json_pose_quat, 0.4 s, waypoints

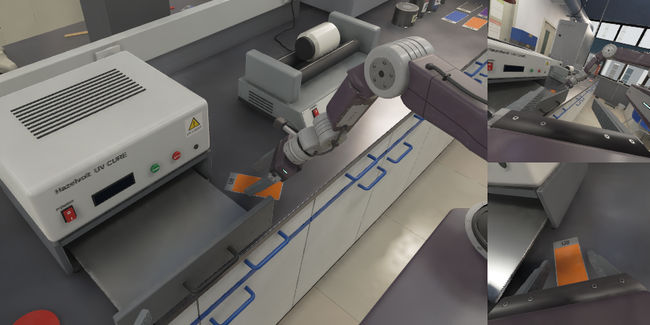R 603 -201 28, 55 33 -77, 52 -86 0, 87. L 332 241 233, 45 -89 -7, -89 -45 11, 110. Camera 105 362 787, 50 -53 -68, -71 -70 2
{"right": {"position": [0.603, -0.201, 0.028], "rotation": [0.093, -0.906, -0.251, -0.329], "gripper": 0.087}, "left": {"position": [0.332, 0.241, 0.233], "rotation": [0.391, 0.643, -0.348, 0.559], "gripper": 0.110}}

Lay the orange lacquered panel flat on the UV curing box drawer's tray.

{"right": {"position": [0.602, -0.200, 0.013], "rotation": [0.095, -0.905, -0.254, -0.328]}, "left": {"rotation": [0.391, 0.643, -0.349, 0.559]}}
